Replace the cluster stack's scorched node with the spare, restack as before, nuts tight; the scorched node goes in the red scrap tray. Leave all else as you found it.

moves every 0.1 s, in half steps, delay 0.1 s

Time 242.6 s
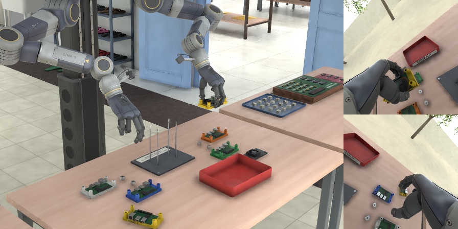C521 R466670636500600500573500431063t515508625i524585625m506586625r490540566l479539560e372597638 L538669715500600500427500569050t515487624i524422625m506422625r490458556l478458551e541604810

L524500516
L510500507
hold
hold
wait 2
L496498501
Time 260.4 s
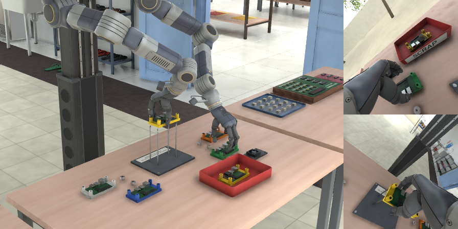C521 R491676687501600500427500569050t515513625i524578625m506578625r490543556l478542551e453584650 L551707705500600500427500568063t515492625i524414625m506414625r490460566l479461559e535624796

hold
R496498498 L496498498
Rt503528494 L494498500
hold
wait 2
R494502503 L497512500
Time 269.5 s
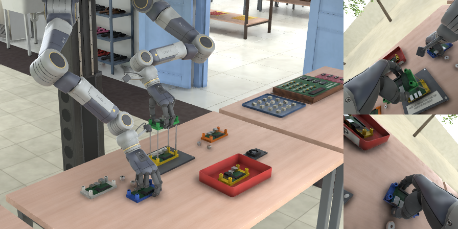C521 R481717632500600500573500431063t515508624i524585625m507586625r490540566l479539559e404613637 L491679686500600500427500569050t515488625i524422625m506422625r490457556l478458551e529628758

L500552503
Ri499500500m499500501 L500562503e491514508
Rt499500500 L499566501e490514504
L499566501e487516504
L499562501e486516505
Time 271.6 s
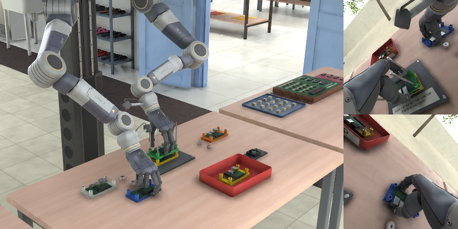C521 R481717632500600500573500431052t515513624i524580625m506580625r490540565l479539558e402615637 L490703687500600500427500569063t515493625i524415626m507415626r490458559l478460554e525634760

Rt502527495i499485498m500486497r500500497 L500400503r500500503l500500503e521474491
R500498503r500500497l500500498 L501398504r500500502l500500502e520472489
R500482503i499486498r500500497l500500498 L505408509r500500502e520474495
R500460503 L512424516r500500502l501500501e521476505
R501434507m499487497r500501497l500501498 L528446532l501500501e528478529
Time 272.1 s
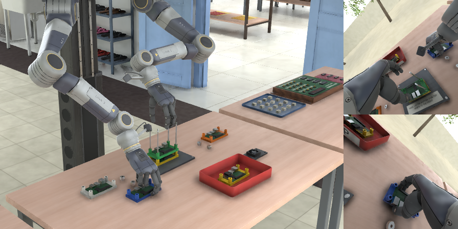C521 R481716632500600500573500431050t515514624i524579625m507579625r490540560l479540554e402614637 L491677687500600500427500569063t515492625i524415626m507414626r490459564l478460558e530627758

R502416517 L543464548r500501501e534480556
R508410534500500500500 L557484565l500501501e538478586
R512412550r500501499l500501499 L568498576e536472610
R514414558 L573512579e527468624
R514416558 L570524577e516464623
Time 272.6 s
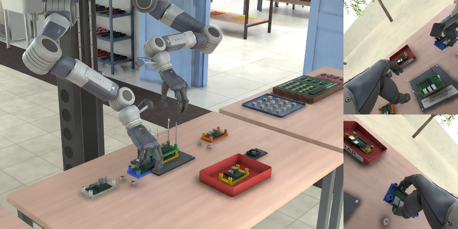C521 R482694638500600500572500431050t515514624i524579625m506579625r490541557l478541552e401600632 L504669701500600500427500569063t515492625i524415626m507414626r490460566l479461559e539621776

R516418560r499501499l500501499 L566538572e503462616
R516420563 L561550566e495464605
R517432573 L558560564e485472589
R518448582 L555566561e483476575
R521468591 L555568561500500500500e480478563
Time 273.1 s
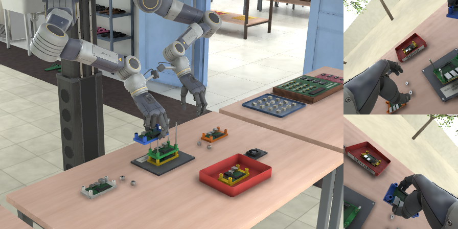C521 R486674653500600500572500431050t515514624i524579625m506579625r490542556l478542551e408591631 L520678718500600500428500569063t515492625i524415626m507414626r490460566l478461560e539611806

R523484597 L555568561e478484555
R523494600 L554566559e478490546
R523498597 L551562556e478496538
R519502584e570540538 L544554549e481500529
R514506570e557536537 L536546540e485504519
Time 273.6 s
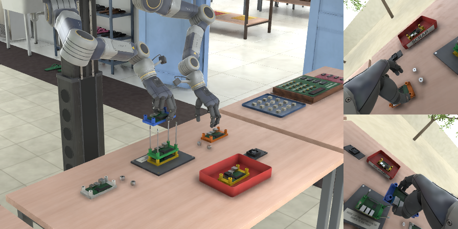C521 R494668681500600500572500431050t515514624i524579625m506579625r490542556l478542551e430598637 L537699736500600500428500569063t515492625i524415626m507414626r490460566l478461560e533608821

R507520548e540528531 L525534529
R504532530e524524522 L515520519500500500500
R501532513e510518513 L505508509
R498526504
R497514500
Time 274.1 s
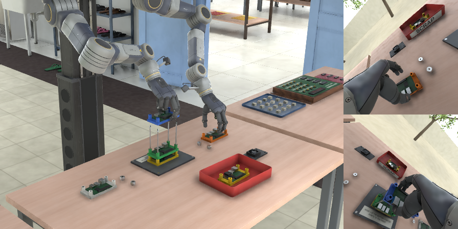C521 R496674693500600500572500431050t515514624i524579625m506579625r490542556l478542551e440605645 L544707743500600500428500569063t515492625i524415626m507414626r490460566l478461560e530609824

hold
hold
hold
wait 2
R496498496 L496498498
hold
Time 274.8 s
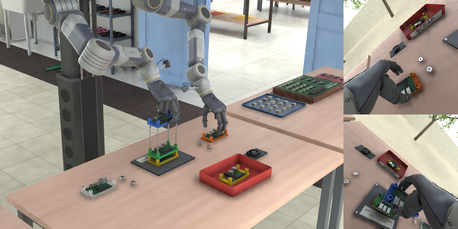C521 R496676693500600500572500431050t515514624i524579625m506579625r490542556l478542551e440606645 L544707743500600500428500569063t515492625i524415626m507414626r490460566l478461560e530609824

Rt501527494r500501500
hold
hold
R499502501 L499512501
R499506501 L499524501
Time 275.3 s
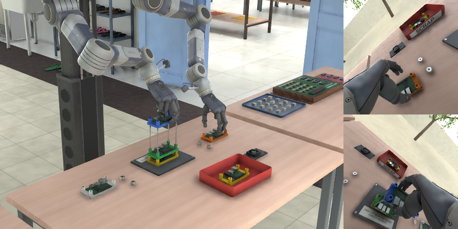C521 R496676693500600500572500431050t514514624i524579625m506579625r490543556l478542551e439606645 L544707743500600500428500569063t515492625i524415626m507414626r490460566l478461560e530609824

R499508501 L496532501
R497510500 L496536501
R497508500 L497530500
R497506500 L499520501
L499508501
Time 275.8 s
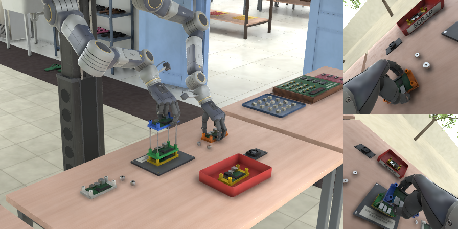C521 R497679693500600500572500431050t514514624i524579625m506579625r490543556l478542551e439608645 L544716743500600500428500569063t515492625i524415626m507414626r490460566l478461560e527616823

hold
hold
R497518500
R497538500e501514507 Lm499500500
R497554500e503520511
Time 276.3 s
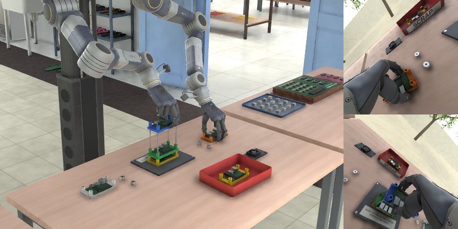C521 R496682693500600500572500431050t514514624i524579625m506579625r490543556l478542551e439609646 L544717743500600500428500569063t515492625i524415626m507415625r490460566l478461560e526617823

R497562500e501526513
R497564500e500528514
R499560501
R497546500
R497530500
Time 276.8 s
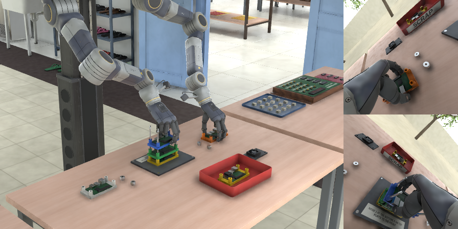C521 R496699693500600500572500431050t514514624i524579625m506579625r490543556l478542551e440616649 L544717743500600500428500569063t515492625i524415626m506414625r490460566l478461560e526617823

R497514500
R497504500
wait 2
Rt501514499i500493500m500493499 Lt500496500i500504500m500505500
R497498500500498500500t501500500i500499500m500499500
Rt500499500i500501500m500501500 Lt500496500i500504500m500505500
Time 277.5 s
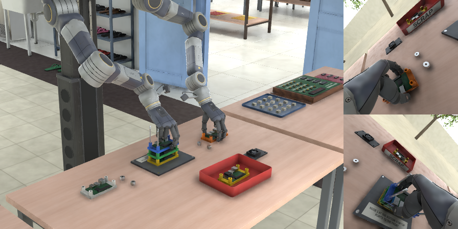C521 R496702693500600500572500431050t514514624i524579625m506579625r490543556l478542551e439618651 L544717743500600500428500569063t515492625i524415626m506414625r490460566l478461560e526617823

R497498500500502500500t500498500i500503500m500503500 Lt500496500i500505500m500505500
R499496501t500497500i500504500m500504500 Lm500505500
R499492501t500495500i500505500m500505500r500499502l500499501 Lt500501500i500505500m501500500
R497474500t500497500m500503500r500497503l501497503e503484492 Li500506500
R499454499r500498506l501498506e503474486 Lt500491499i499504499m500504499r500500499l500500499
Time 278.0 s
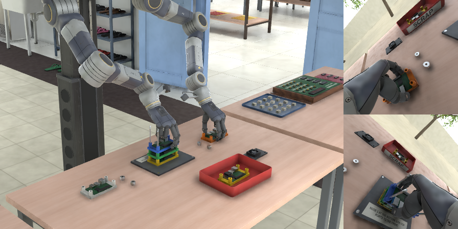C521 R496701693500600500572500431059t514509624i524583625m506583625r490543556l478542551e439618651 L544717743500600500428500569054t515489625i524420626m506420625r490460566l478461560e526617823

R499426499t501501500r500499504l501498505e502466482 Lt501479497i499508499m499510498r500500497l501500498
R497406500l500500502e500458477 Lt502472495i498512498m499513497l501499497
R494402497r500500502l500500502e499454476 Lr500500497
R490408493e493454476 L497498500t502473495i499515498m500514497r500500497l501500497
R478426480r500500502e477460470 L497482500r500500497l500500498
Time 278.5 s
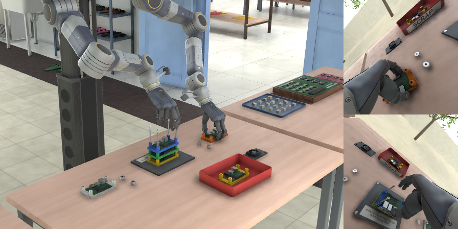C521 R496683693500600500572500431063t515508624i524586625m506585625r490540562l478539556e440608645 L544717743500600500428500569051t515487624i524421625m506421625r490460563l479461557e526617823

R464450465r500500502l501500502e457464464 L497460500r500500497l500500498
R445472445r500500502e429470457 L493438496i499514498r500500497l500500498
R431490431e405466453 L486426486
R424506423r500500501e391466458 L472426471r500499498l500499498
R422518422e385468469 L458430459
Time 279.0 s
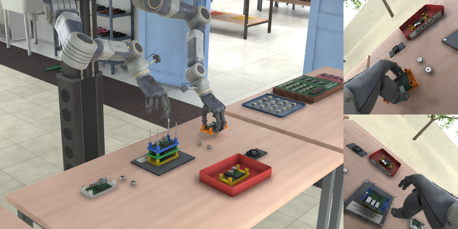C521 R487669683500600500572500431063t515508624i524586625m506585625r490540565l479539559e424598635 L543707743500600500428500569050t515487624i524422626m506422625r490460559l479460553e530608824

R427532426e390472481 L450432451e529486467
R429546432e401478492 L447430445r499499499l500499499e532492458
R435560435e412490501 L446430446e529500453
R439568439e419504508 L446432446e527508447
R440570441e403528521 L445432445r500498499e525514437
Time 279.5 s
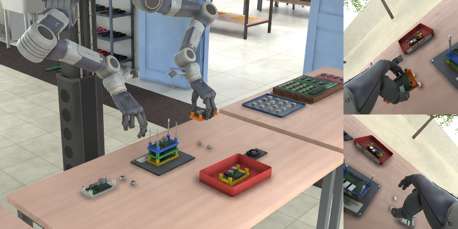C521 R467677663500600500572500431063t515508624i524586625m506585625r490540566l479539560e396592631 L532688730500600500428500569050t515487624i524422626m506422625r490459557l478459551e537605816

R440570441e392546534 L442436442e523524426
R439568439e400546543 L438446438e519532410
R442566442e418538545 L435456435e512538394
R449560449e434536544 L434472431e500544387
R457550458e454530536 L431486428e487544382
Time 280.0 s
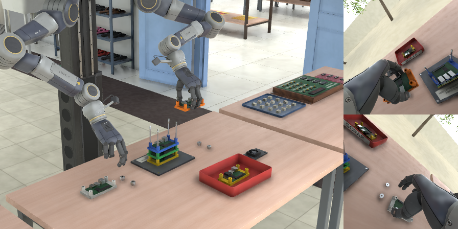C521 R450698644500600500572500431062t515508624i524586625m506585625r490540566l479539560e370602640 L514670712500600500428500569050t515487624i524422626m506422625r490457556l478459551e542612793

R470534471e474516522 L431494428e476540382
R479522481 L431498431e468532389
R490510493 L439502439e468524406
L449506449e469516427
L464518465e474514453
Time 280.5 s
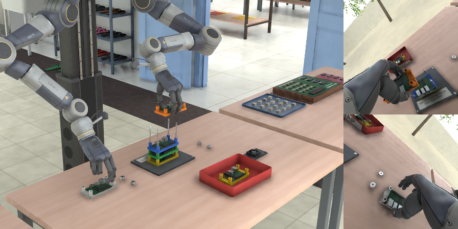C521 R442707637500600500572500431062t515508624i524586625m506585625r490540566l479539560e363607646 L497668694500600501428499569050t515487624i524422626m506422625r490457556l478459551e536622763

L478530480e481514477
L490532493e489512494
L497526500e497506503
L500514503
L500504503
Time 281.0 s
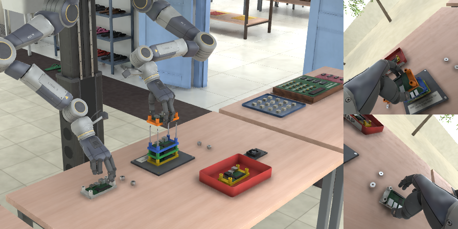C521 R442707637500600500572500431062t515508624i524586625m506585625r490540566l479539560e363607646 L490675686500600500428500569050t515487624i524422626m506422625r490457556l478459551e531625756

hold
hold
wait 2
R501498504 L501498504
L503498506
R501498504
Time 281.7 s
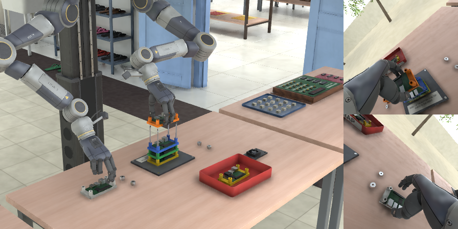C521 R443707637500600500572500431062t515508624i524586625m506585625r490540566l479539560e363607646 L490676686500600500428500569050t515487624i524422626m506422625r490457556l478459551e531625756

hold
hold
hold
R499512501 L500502503
R499526501 L500504503
R499534501 L500508503501498499500
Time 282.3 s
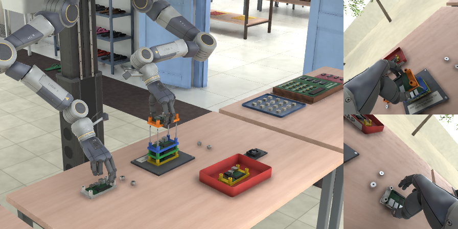C521 R443709637500600500572500431062t515508624i524586625m506585625r490540566l479539560e363608646 L491677687500600500428500569050t515487624i524422626m506422625r490457556l478459551e531625757

R499536501 L500510503
R499530501 L500508503
R500518503 L500506503
R499508501
hold
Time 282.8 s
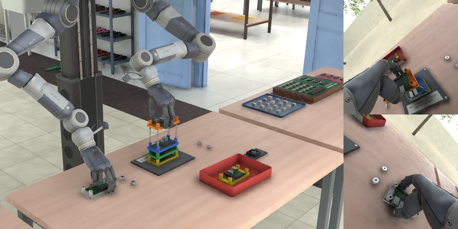C521 R443717637500600500572500431062t515508624i524586625m506585625r490540566l479539560e363615649 L491679687500600501427500568050t515487624i524422626m506422625r490457556l478459551e530626756

hold
L499518501
Rm500501501 L499540501
Ri499500500 L500556503e493512507
L500560503e493512507
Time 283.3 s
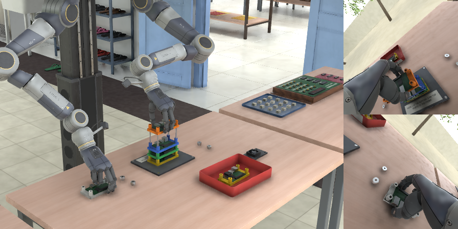C521 R443717637500600500572500431062t515508624i524586625m506585625r490540566l479539560e363615650 L491685687501600501427500568050t515487624i524422626m506422625r490457556l478459551e529628757

L500550503e491512505
Rm500502500 L499534501e493510504
L499516501e499504501
hold
Rm500502501
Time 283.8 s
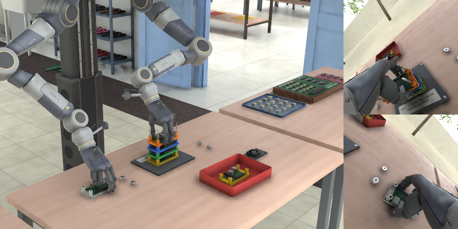C521 R443717637500600500572500431062t515508624i523586625m506585625r490540566l479539560e363615650 L490695687501600501427500568050t515487624i524422626m506422625r490457556l478459551e527630758

hold
Rt500505500i501496500m500497501 Lt501479497i498510499m500511498
Ri500495500m500495500 Lt500493499i499503499m500504499
Rt500505500i500495500 Lt500501500i500499500m500499500
Rt500505500i500495500m500495500 Lt500502500i501498500m500498500
Ri500495500m500495500 Lt500503500i501497500m500497500
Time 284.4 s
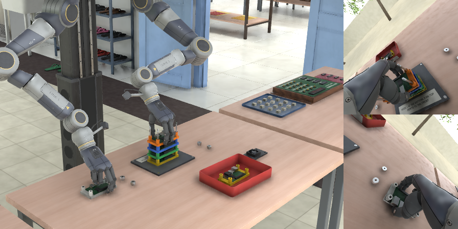C521 R443717636500600500572500431055t515511624i524581625m506582625r490540566l479539560e363615650 L491695687500600501427500569054t515489624i524420625m507420625r490457556l478459551e527630758

Rt499500500i500499500m500495500 L500496503t500504500i500496500m500496500
Rt500504500i500498500m500499500 L500492503i500495500m500495500r500502504l500500503
Rt501515499i499494500m500495499r500500498l500500498 L501476501t500501500r500501504l500501503
Rt502525496i499489499m500490498r500500497 L501456501i499498500r500502507l501502506
Rt502527495i499487498m500488497r500500497l501500497 L500432503e514480495
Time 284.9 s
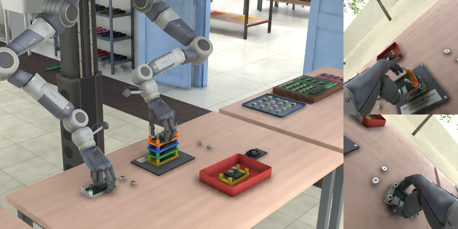C521 R443717637500600500572500431052t515513625i524580626m506580625r490540565l479539559e363615650 L491691687501600501427500568063t515493624i524415626m507415625r490459560l478459554e528630758

Rt502527495i499485498m499486497r500500497 L501416501r500500503l500500503e519474491
Ri499484498r500500497l501500498 L510418504r500500502l500500502e520472495
R498500504r500500497l500500498 L524430508500500500500r500500502e524474508
R498484504 L545448509e529476528
R498462504r500501497l500500498 L563468514r500500501l501500501e534474547
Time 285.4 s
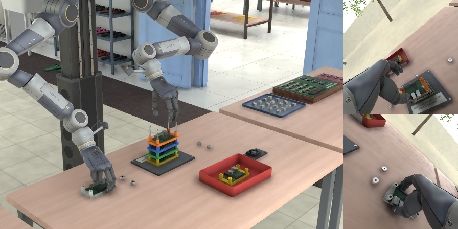C521 R443717636500600500572500431050t515514625i524579626m506579625r490540561l479539555e363615649 L493673687500600501427500568063t515493624i523414626m507414625r490460565l478461559e533623757

R504438507 L584486519e537472567
R512426516t501527494i499486497m500487497r500501498l500501498 L599500522e532474580
R526426530 L601514522e525478581
R540430545 L600524521e518480574
R548430551r500501499l500501499e539482471 L596536519e510486565
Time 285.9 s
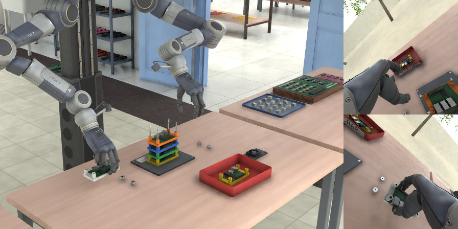C521 R446699641500600500572500431050t515514624i524579625m506579625r490541557l478540552e363604645 L519671692500600501427500568063t515493624i523414626m507414625r490460566l479461560e541617775

R553430555e546488473 L593544519e504492557
R552430558e550496474 L589550517e499498548
R552432558t503526495i498485498r499501499l500501499e556502477 L587554516499500501500e498500535
R552432558e564508477 L586554517e497498525
R554436559e575516480 L587554519499500499500e497500517
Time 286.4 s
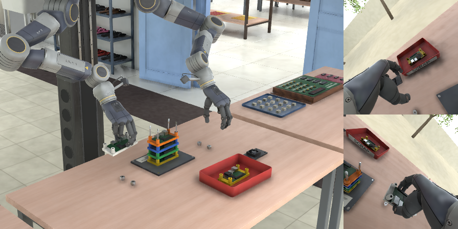C521 R459682654500600500572500431046t514516624i524577625m506578625r490542556l478541551e375602638 L542683696499600501427499569063t515492624i523414626m507414625r490460566l479461560e542614789

R558446564e589526486 L586554517e498502507
R562458568e602536494 L586554517e500502497
R566472572e613542505 L585552516e502500490
R569486575e618544517 L582550516
R569494575e618540528 L572544514
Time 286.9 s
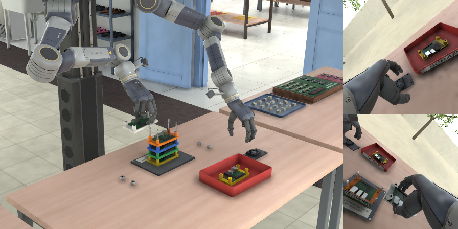C521 R478669674500600500572500431046t515516624i524577625m506578625r490542556l478542551e401610635 L569699700500600500427499569063t515492624i523414626m507414625r490460566l479461560e542614790

R566498572e610534536 L558536511
R558500566e591526537 L542524509
R547504555e571518537 L525514506
R532518539e543516528 L511506503
R519532523e524514519
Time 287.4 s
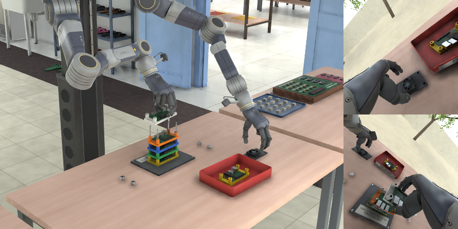C521 R494670691499600500572500431046t515516624i524577625m506578625r490542556l478542551e428618645 L582707703500600500427500569063t515492624i523414626m507414625r490460566l479461560e542614785

R508534511
R500526503
R497514500
hold
hold
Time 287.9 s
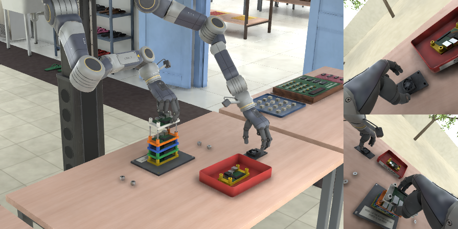C521 R497676693500600500572500431046t515516624i523577625m506577625r490542556l478542551e431621648 L582707703500600500427500569063t515492624i523414626m507414625r490460566l479461560e542614785

hold
hold
hold
R497498500 L493498498
hold
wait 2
